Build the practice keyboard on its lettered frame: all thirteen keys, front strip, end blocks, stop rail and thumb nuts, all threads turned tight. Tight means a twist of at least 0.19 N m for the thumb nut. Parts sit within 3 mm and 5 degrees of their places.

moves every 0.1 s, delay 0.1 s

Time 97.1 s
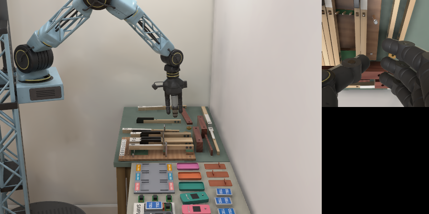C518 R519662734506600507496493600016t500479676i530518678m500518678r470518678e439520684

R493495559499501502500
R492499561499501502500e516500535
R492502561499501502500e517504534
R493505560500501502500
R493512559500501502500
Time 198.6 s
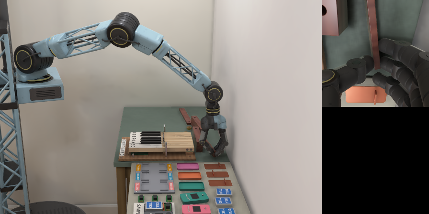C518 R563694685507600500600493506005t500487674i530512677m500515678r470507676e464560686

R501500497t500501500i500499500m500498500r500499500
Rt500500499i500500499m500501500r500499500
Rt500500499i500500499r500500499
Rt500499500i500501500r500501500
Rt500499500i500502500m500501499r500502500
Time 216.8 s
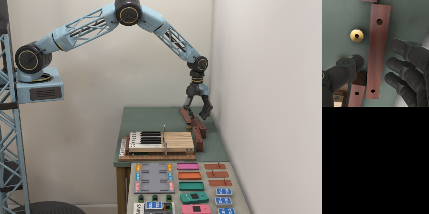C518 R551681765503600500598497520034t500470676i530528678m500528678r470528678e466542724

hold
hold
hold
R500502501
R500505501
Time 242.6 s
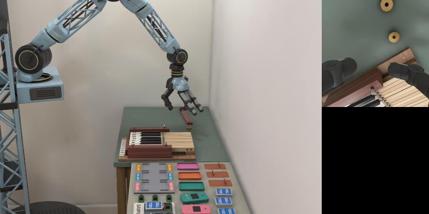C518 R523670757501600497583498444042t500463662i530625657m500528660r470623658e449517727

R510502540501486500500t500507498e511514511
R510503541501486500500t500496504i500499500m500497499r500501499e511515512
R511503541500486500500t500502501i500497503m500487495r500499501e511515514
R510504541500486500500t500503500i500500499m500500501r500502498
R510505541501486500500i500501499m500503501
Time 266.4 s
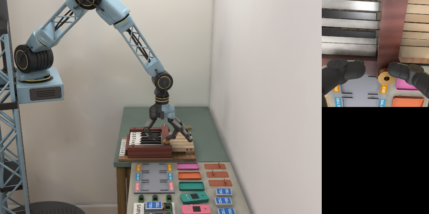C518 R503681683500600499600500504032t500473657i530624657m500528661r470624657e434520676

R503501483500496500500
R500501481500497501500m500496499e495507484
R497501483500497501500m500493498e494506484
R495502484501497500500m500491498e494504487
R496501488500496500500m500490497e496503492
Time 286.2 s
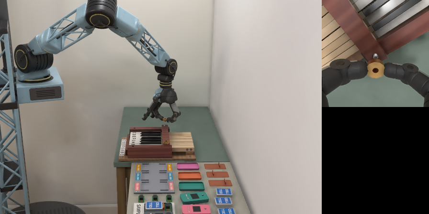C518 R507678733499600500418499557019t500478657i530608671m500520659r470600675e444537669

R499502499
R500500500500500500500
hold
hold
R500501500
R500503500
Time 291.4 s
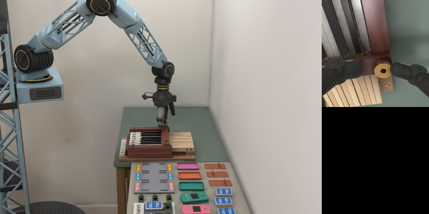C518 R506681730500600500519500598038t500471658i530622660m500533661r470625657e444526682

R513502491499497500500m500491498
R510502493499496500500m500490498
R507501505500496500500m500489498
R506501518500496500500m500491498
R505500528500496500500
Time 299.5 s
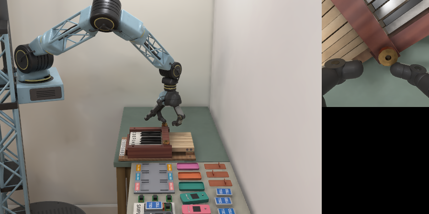C518 R513682734499600499420500560035t500471658i530622660m500529661r470625657e448541672

R481501502500496500500e495494498
R485501491500496500500m500501500e492495492
R492501489m500504501e493497492
Re497499496
Rm500503501
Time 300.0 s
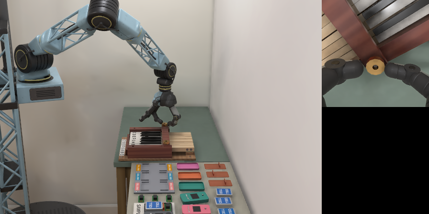C518 R507682733500600499417500555029t500471658i530622660m500524659r470625657e445539670

R500500500
hold
hold
R500501501t500504500i500503497m500496500
R500502500t500508500m500493500
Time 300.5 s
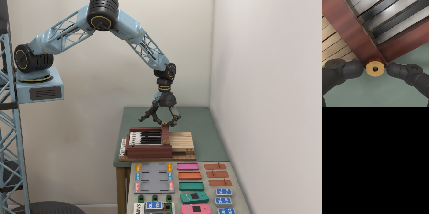C518 R507682733500600499417500555032t500471658i530622660m500526660r470625657e445539670

R500502500t500511500m500490500
R500501500500501500500t500501499i500503497m500497498r500499501
Rt500506496i500501499m500488493r500495504
Rt500513492i500497502m500477486r500493506
Rt500516490i500494505m500474483r500492506
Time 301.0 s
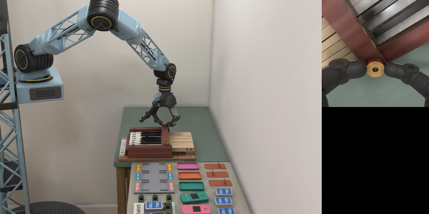C518 R507683733500600499417500556022t500476658i530620661m500521660r470623658e446540670

Ri500494505m500475484r500492506
R500499500500501500500t500517491i500495503m500473484r500492506
R500499500500507500500t500517492i500496503r500492505
R500499501500515500500i500496502r500492505
R500499501500522500500i500495503r500492505
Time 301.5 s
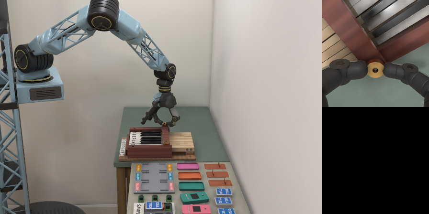C518 R507683733500600499419500558020t500477657i530610669m500520659r470611667e446539670

R500500501500526500500i500496502r500492505e501493509
R500500500500528500500i500495503r500492504
R499500500500528500500t500517491i500495503r500491504
R498500499500528500500e500492510
R499500499500528500500
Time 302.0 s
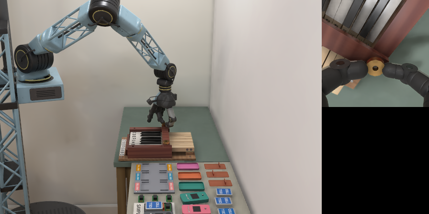C518 R507683733500600499452501588018t500478657i530603673m500519659r470599674e446535676

R499501500500527500500
R499500500500527500500
R499501500500528500500
R499501500500527500500e501494509
R500500500500494500500
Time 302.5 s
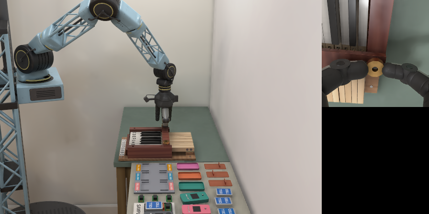C518 R507683733500600499498501600018t500478656i530601674m500520659r470595675e446530682

hold
hold
hold
R500500500
R500500500500502500500
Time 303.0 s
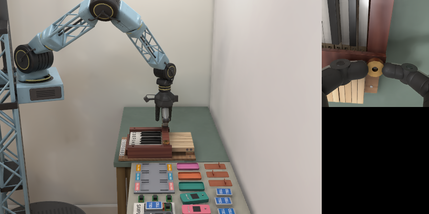C518 R507683733500600499493501600018t500478657i530601674m500519659r470595675e446531681

R500500500500507500500
R500500500500511500500
R500500500501508500500
hold
R500500500500501500500
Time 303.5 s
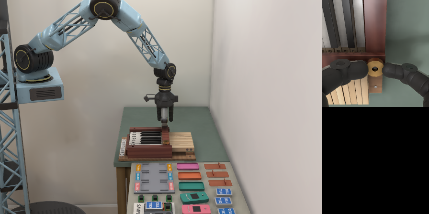C518 R507683733500600499504501600018t500478657i530601674m500519659r470595675e447530682

hold
hold
Rt500512494i500499500m500481490r500499501
Rt500503499m500493498r500500501
Rt500499500i500501500m500499500r500500499
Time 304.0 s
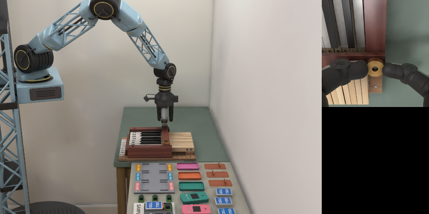C518 R507683733500600499503501600018t500478657i530600674m500520659r470595676e447530682

Ri500501500m500500499r500500499
Rt500499499m500500499
Rt500499500r500501500
Rt500497500i500501499m500503500r500502499
Rt500492500i500510494m500507500r500512494
Rt500491501i500513491m500509501r500519490
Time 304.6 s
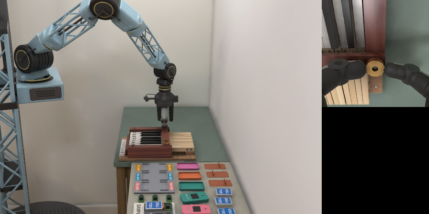C518 R507683733500600499504501600025t500474657i530602674m500523659r470596675e447530682

Rt500495501i500513491m500506501r500517490
Ri500510492m500502500r500516489
Ri500511491r500511492
Ri500509493m500499500r500508494
Rr500504497
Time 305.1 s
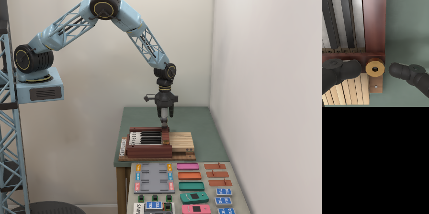C518 R507683733500600499504501600038t500468657i530620661m500529660r470622659e447530682

hold
Rr500501499
hold
R500499500
R499495500r500502498
R499489500r500503497
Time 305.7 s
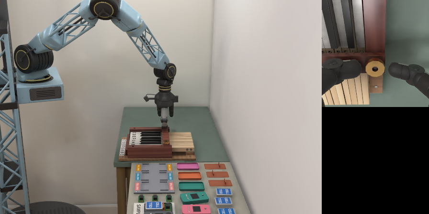C518 R507683733500600499504501600037t500468658i530624657m500529660r470622659e447530682

R500481500
R499474499t500498500m500502500
R496466496t500495501m500506501r500504496
R490461491t500492506m500509506
R482462482t500491509m500510509
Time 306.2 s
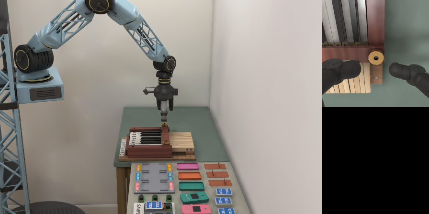C518 R506672732500600499504501600041t500467658i530624657m500531660r470622660e441523682

R475468474e462474484
R470473470r500503497e459476483
R469475469t500498502e458476485
R469476469r500504496e457477488
R470477469t500500499e458478490
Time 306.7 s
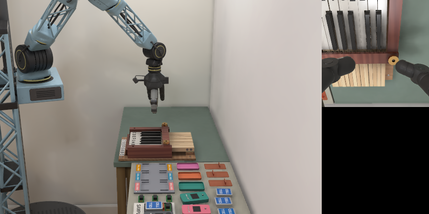C518 R493655719501600499504501600060t500457668i530624657m500541669r470621660e420509675

R473480472r500503497
R478484478
R485490485
R491493491
R496497496r500503497
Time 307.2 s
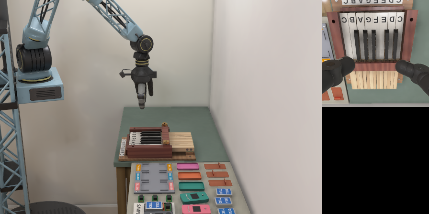C518 R481646707501600499504501600060t500457667i530624657m500541669r470620661e402499672

hold
hold
Rr500503497
hold
Rr500503497
Rr500503497
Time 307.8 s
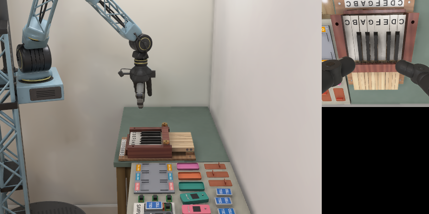C518 R480645706500600499505501600060t500458666i530624657m500541669r470618663e401499672

Rr500503497
hold
Rr500505496
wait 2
Rr500505496
Rr500505496
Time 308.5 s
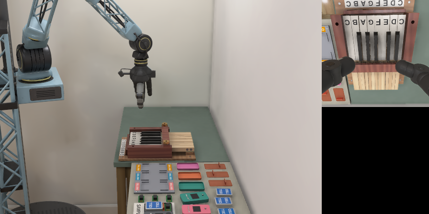C518 R480645706500600499504501600060t500458666i530624657m500541669r470620661e401499672

hold
hold
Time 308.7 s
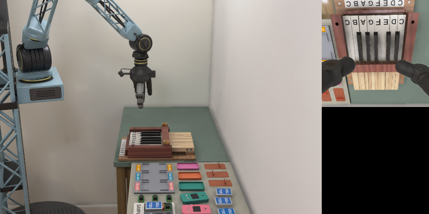C518 R480645706500600499504501600060t500458666i530624657m500541669r470623659e401499672

hold
Rr500502498
hold
hold
Rr500503497
done
